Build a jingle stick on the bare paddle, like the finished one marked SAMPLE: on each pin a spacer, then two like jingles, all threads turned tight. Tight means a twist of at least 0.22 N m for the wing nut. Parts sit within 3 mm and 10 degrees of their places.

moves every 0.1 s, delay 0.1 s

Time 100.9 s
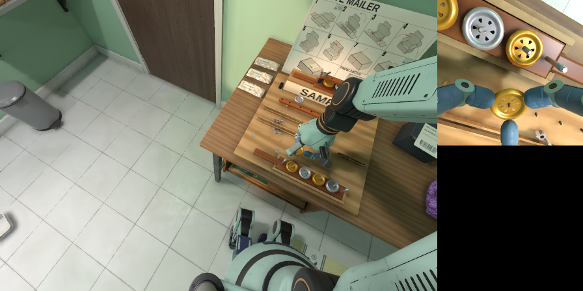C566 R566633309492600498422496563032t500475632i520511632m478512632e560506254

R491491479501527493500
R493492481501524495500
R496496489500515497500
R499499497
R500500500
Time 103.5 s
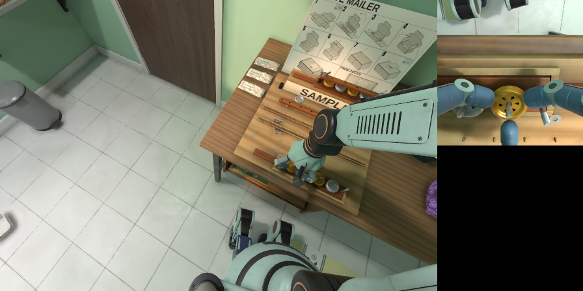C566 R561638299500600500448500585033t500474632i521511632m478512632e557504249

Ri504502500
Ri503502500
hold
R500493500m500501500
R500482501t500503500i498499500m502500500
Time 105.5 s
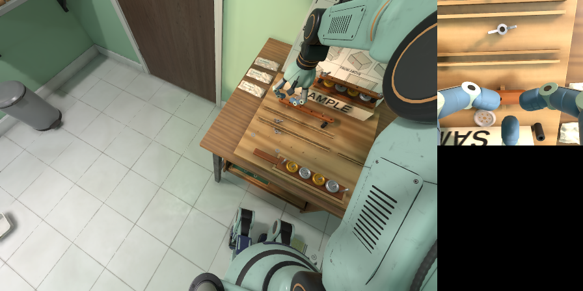C566 R564629367500600499451501587022t500480633i517510632m484510632e559533291

R503506549501501500500
R502510537
R501514523
R500511511
R500505504
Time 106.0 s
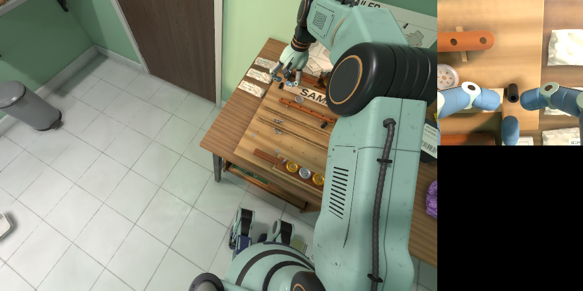C566 R565634386500600499452501588023t500480633i517510633m484510632e560550302

hold
hold
R499506501500502500500
R499511501500504500500
R499513501
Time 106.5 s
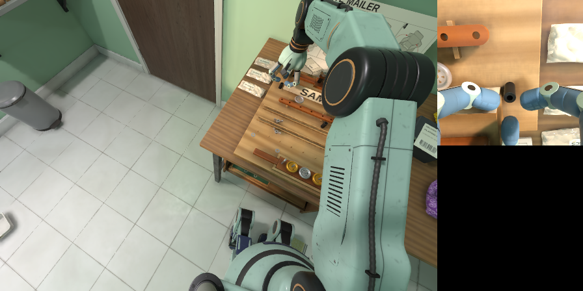C566 R565636388500600500453500588023t500480633i517510633m484510632e560552304

R500511500t500505500i496498500m504498500
R500507500
R500504500t500505500i496498500m504498500
Rt500504500i496497500m504497500
Rt500504500i496497500m504497500
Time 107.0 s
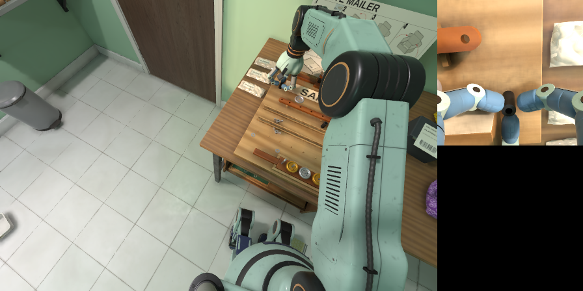C566 R565641388500600500455500589013t500486633i513508633m487508632e560554304

Rt500499500i498499500m499500500
Rt500501498i497499497m502499497
R500499500t500504497i495497496m506497496
R498490497t500503498i497498497m504498497
R495482492
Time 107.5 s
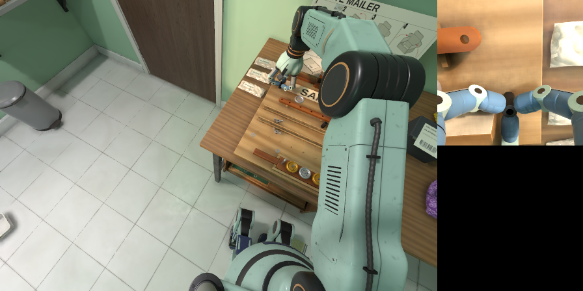C566 R565640387500600500455500589010t500487632i511506632m489507632e559553304

R488482477m503498498
R481487463500499500500
R477490454500498499500
R478493451i496498498m504498498
R481495450499499500500t500503498
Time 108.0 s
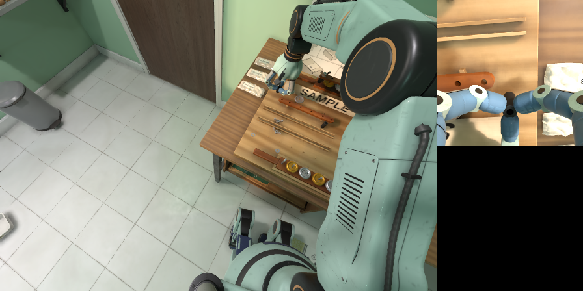C566 R556633370501600501453499588010t500487632i511506632m488506632e556531289

R484494448499498501500m505498497
R488494448499498501500i496498497
R492494447m505497497
R495494447499498500500
R497494447
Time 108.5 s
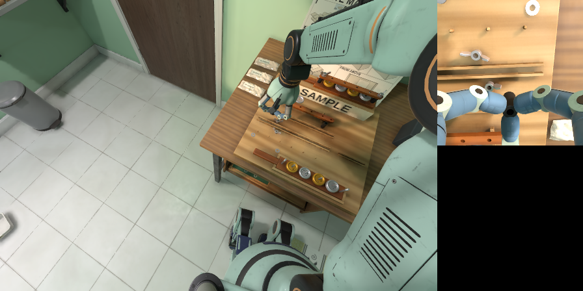C566 R550630344500600501451499587010t500487632i511506632m489507632e554517274

R501494447499499500500
R505494447499499500500
R508494448499498500500
R509494452
R508495462498499500500
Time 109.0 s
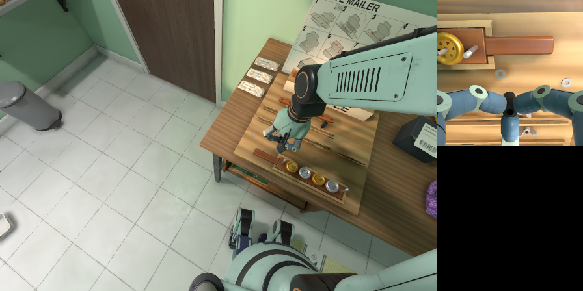C566 R551627315500600501448499586010t500487632i511506632m489506632e555505251

R507497474
R504499486
hold
hold
hold
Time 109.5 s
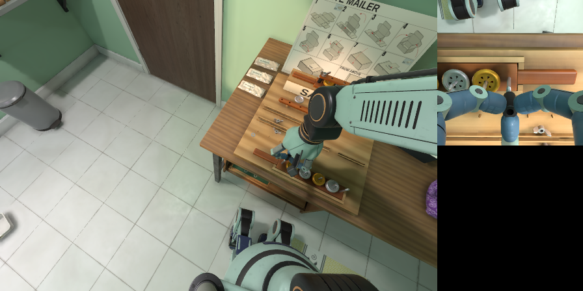C566 R554626302500600500448500585010t500487632i511506632m489506632e556502240

hold
R501502501
R502504501
R502505501
R501506500
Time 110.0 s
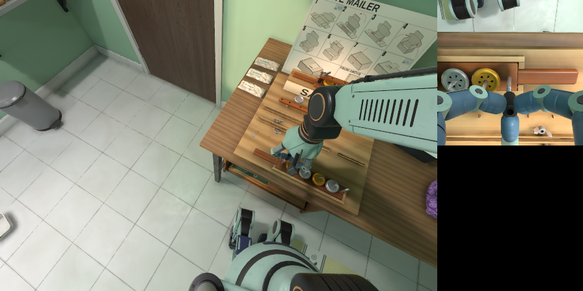C566 R554627303500600500447500585010t500487632i511506632m489506632e556502242

R500506500
R500505500
R500505500
R500506500
R500506500
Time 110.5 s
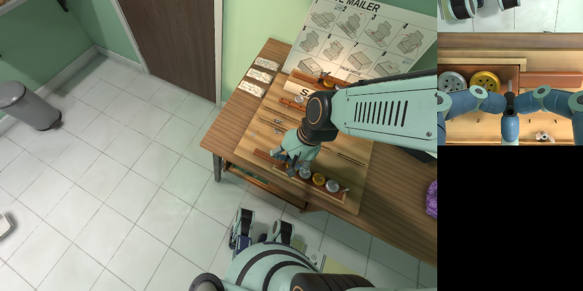C566 R554630303500600500448501585010t500487632i511506632m489506632e556503244

R500505500
R500505500
R500506500
R500506500
R500506500
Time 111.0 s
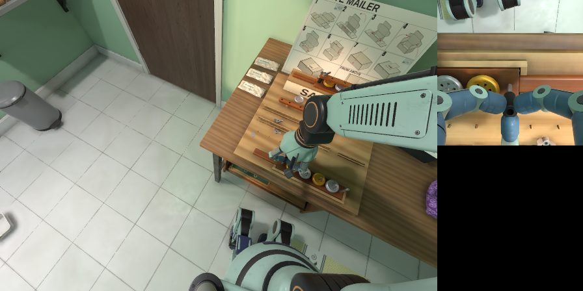C566 R554633303500600500448500585010t500487632i511506632m489506632e556504247

R500505500
R500505500
R500506500
R500506500
R500505500i497498499m504498498
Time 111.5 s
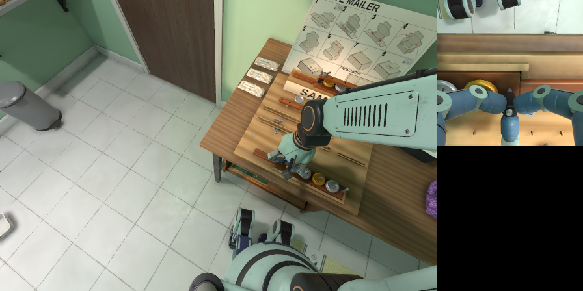C566 R554636303500600500448500585010t500487632i511506632m489506632e556504250

R500504500t500501499i499499499m502499499
Rt500499500i501500500m499500500
R500501500t500497500i502501500m498501500
Rt500497500i502502500m497501500
hold
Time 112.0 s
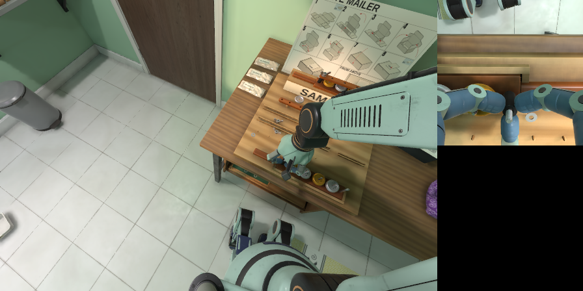C566 R554638303500600500448500585014t500485632i513507632m487507632e556505251

Rm499501500
Rt500499500i501501500m499501500
R501496502
R502490504
R505485510
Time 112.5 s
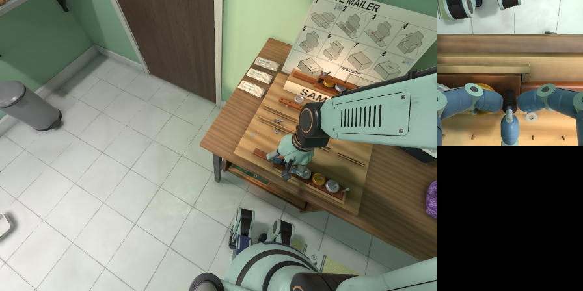C566 R555636303500600500448500585018t500483632i514509632m485508632e556505250

R509483516
R510484518
R508486516
R505491510
R502497504
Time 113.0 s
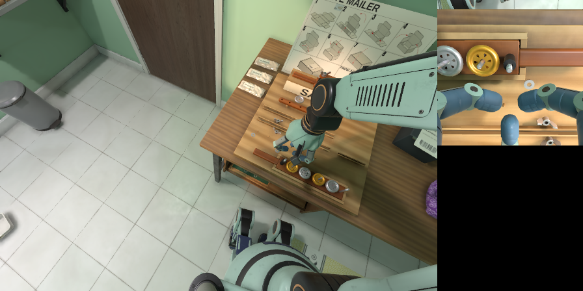C566 R559629310500600500448500585018t500483632i515509632m485508632e557504249

hold
R500500500
Rt500497500i503501500m498502500
Rt500486501i513507501m487508501
Rt500483506i523513514m478513514
Rt500472513i530517514m470517514
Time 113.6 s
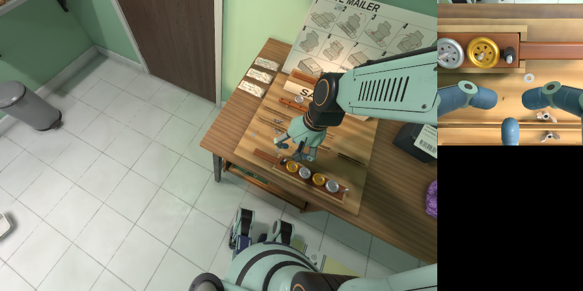C566 R559628311500600500448500585044t500471634i526515637m474515637e557504249

Rt500467512i528516509m472516509
Rt500464507i532519502m468519502
Rt500473502i525515500m475514500
Rt500483500m484509499
hold
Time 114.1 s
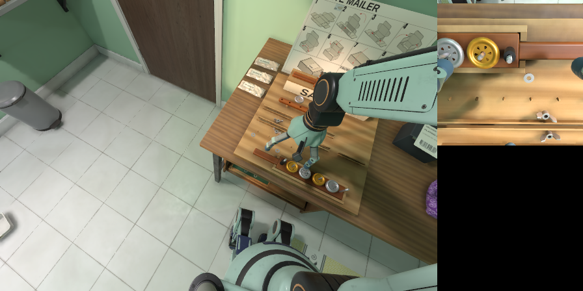C566 R559628311500600500448500585138t500426647i568539647m432539647e557504249

Rt500494499
R502500502501498499500
R505499507501493495500
R509501511502488491500
R512506515503483487500
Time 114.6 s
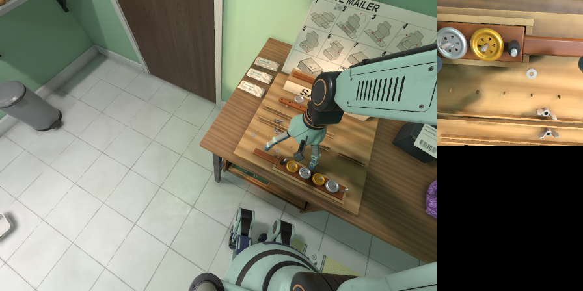C566 R562628314507600502439503579142t500418646i571541646m429541646e556505251

R514510517504480484500
R513511517504480484500
R510509513503485487500
R504504507502493493500
R501500502501498498500
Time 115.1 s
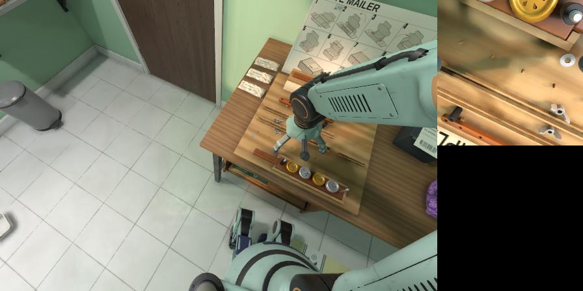C566 R568632322528595512421516559142t500418646i571541646m429541646e555507257

hold
hold
R499505499
R498510498
R499510499
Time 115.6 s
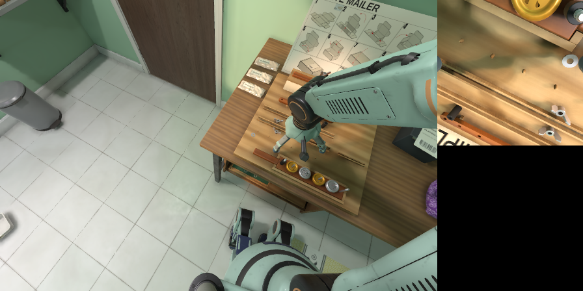C566 R567634322528595513421516559142t500418646i571541646m429541646e555507257

R500507500
R502503501
R505501502
R508501503
R510501504
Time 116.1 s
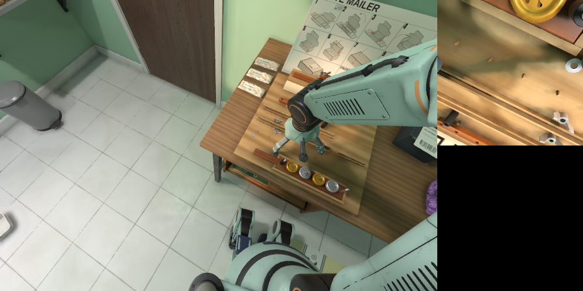C566 R569636322528595512421515559142t500418646i573543645m429541646e555509260

R510500505i497498502
R509500505
R505499503i496497502
R501498500i496497502
R498495499
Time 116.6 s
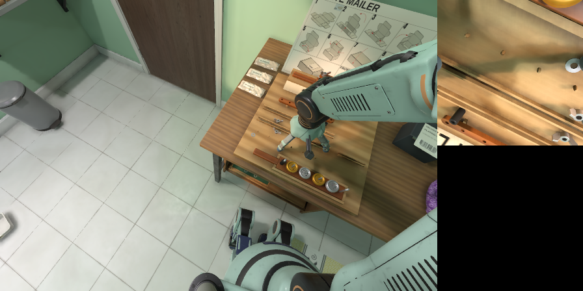C566 R572635324528595512421515559142t500418646i570540647m429541646e556509260

R497492499i501500500
R498494499
Ri501501499
hold
R500500500
R499499500500501501500
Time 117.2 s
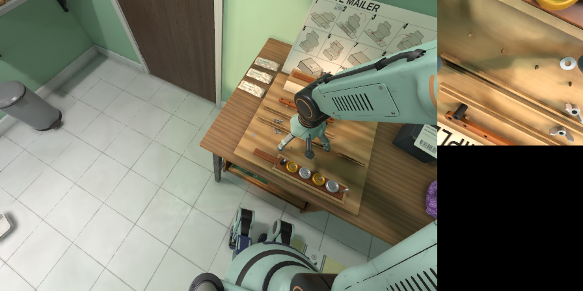C566 R572633323528595513421516559142t500418646i571541646m429541646e556508258

R495495500499505503500
R490491500498510505500
R482491501496516508500
R477494501495521510500
R474496501495523512500
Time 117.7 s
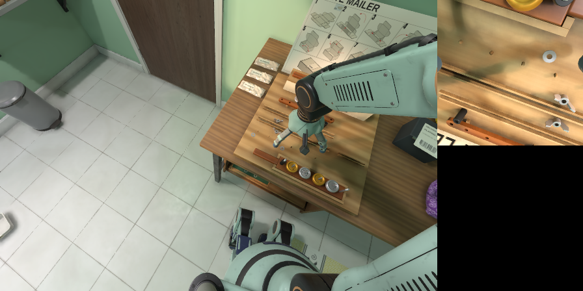C566 R567630323522597506430512570142t500418646i571541646m429541646e556508258

R474496500495524512500
R475495500495524512500
R475496500495524513500
R475497500495524513500
R476499500495522512500
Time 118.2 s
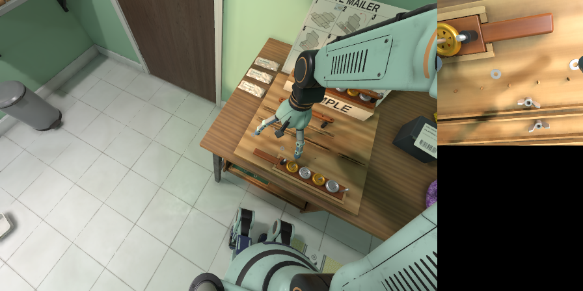C566 R552628323499600491466508594142t500418646i571541646m429541646e556509262

R481505500496517510500
R486510500497512507500
R493508499498506503500
R498503500500502501500
hold
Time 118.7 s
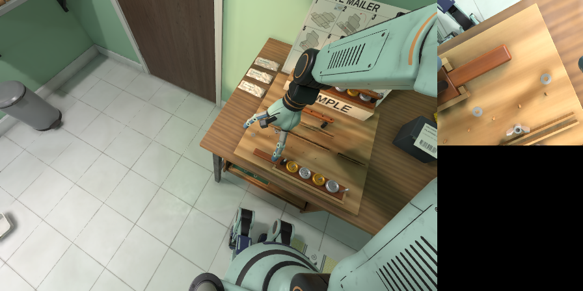C566 R542630322482597487492512599142t500418646i571541646m429541646e556511265

hold
R500504500
R499507500
R499510500
R500511500
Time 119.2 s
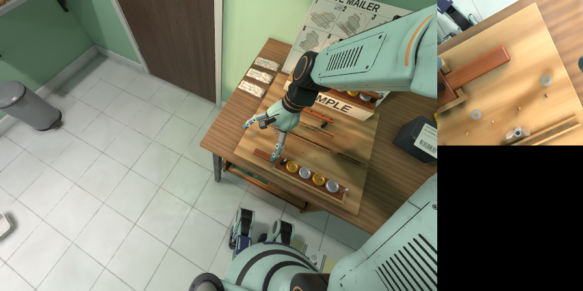C566 R542632323482597488492511599142t500418646i571541646m429541646e556512266

R500511499
R499510499
R497507500
R495503501
R494500501
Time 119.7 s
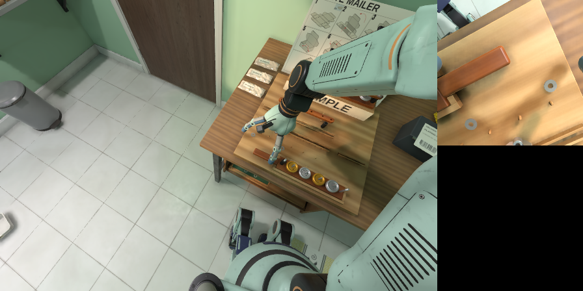C566 R542637322482597488492511599142t500418646i571541646m429541646e556514269

R494499501
R494500501
R494500500
R496500500
hold
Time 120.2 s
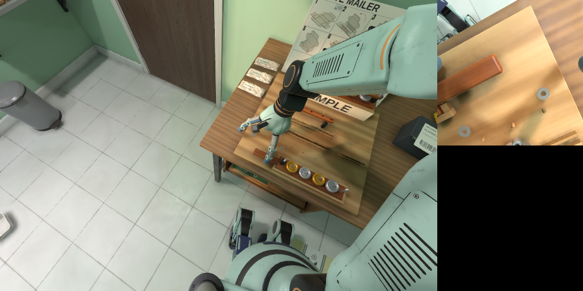C566 R538637323482598488492511599142t500418646i571541646m429541646e555514270

hold
R496500501
R492500501
R491500501
R492500500
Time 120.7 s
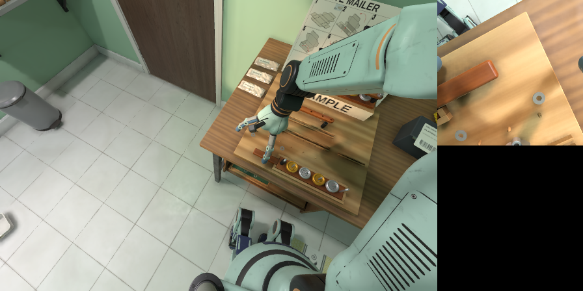C566 R536637323482598488492511599142t500418646i571541646m429541646e554514270

R494500500
hold
hold
hold
R501500498
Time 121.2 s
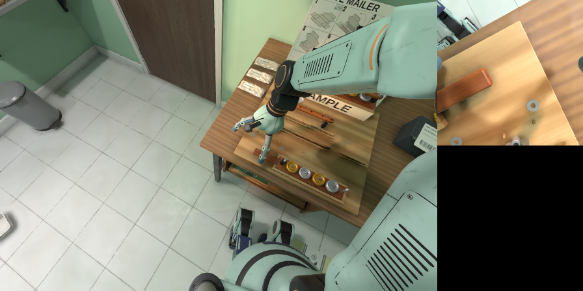C566 R534637323482598488492511599142t500418646i571541646m429541646e553514270

R501500496
R497500498
R492500501
R490500502
R491500502
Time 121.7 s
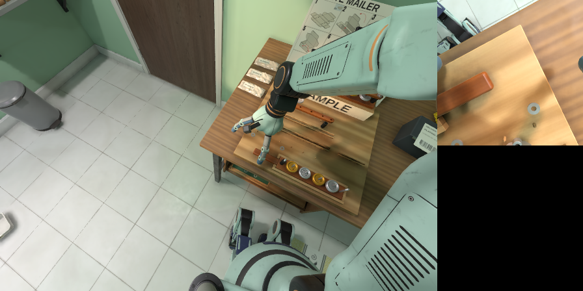C566 R532637323482598488492511599142t500418646i571541646m429541646e552514270

R496499501
R501496500
R503487499
R503480499
R502485499
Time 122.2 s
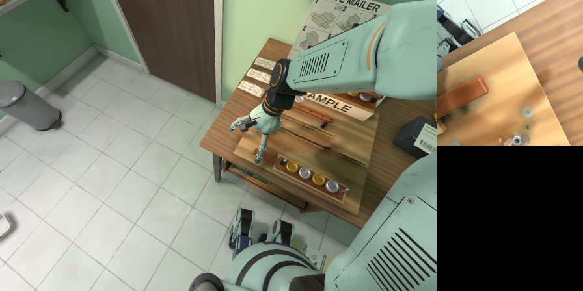C566 R531633323481598488492511599142t500418646i571541646m429541646e553512267

hold
hold
hold
R505497503500499500500
R513494506500497500500
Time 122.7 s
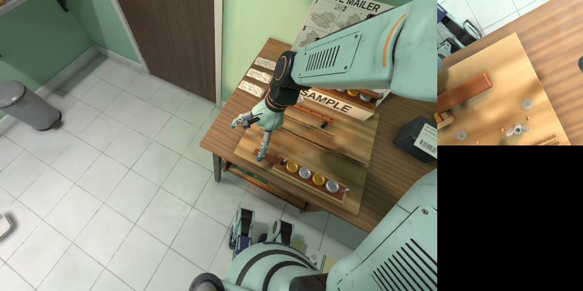C566 R531631322482598488492511599142t500418646i571541646m429541646e553512266

R524498509500496500500
R532503512499495500500
R530504513500495500500
R523503510500496500500
R512502505500497500500
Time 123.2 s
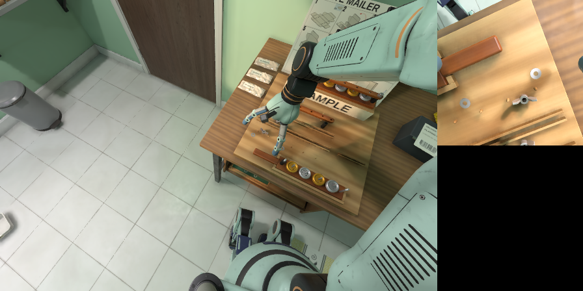C566 R544630328482597486484511598142t500418646i571541646m429541646e556514269

R504500502
R500500500
hold
hold
R500503499
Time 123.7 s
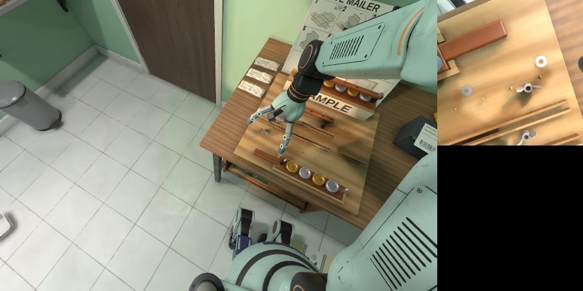C566 R547631329482597485482511598142t500418646i571541646m429541646e557515271

R501506498500501500500
R501509499
R500511500
R500511500
R500510500
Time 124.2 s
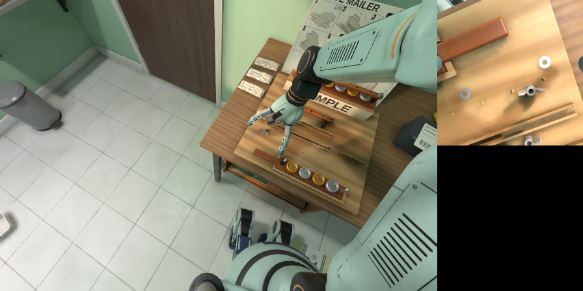C566 R547635329482597485482511598142t500418646i571541646m429541646e557517273

R498506502
R496502503
R494500504
R494500505
R493500506
